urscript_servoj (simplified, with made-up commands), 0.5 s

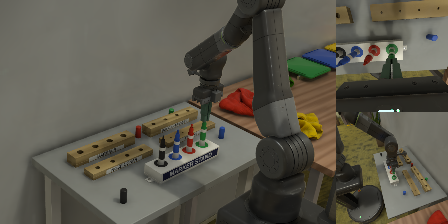R joints 12 32 98 0 50 -13, 464 -156 148, 0 0 -100, 1 -100 0, 4. Torso joints 492. Base. Camera -517 1135 960, 60 -67 -44, -72 -69 8
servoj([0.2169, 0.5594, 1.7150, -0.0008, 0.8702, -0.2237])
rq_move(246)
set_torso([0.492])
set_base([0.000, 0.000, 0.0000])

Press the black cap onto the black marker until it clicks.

servoj([0.2173, 0.5635, 1.7169, -0.0006, 0.8641, -0.2243])
rq_move(204)
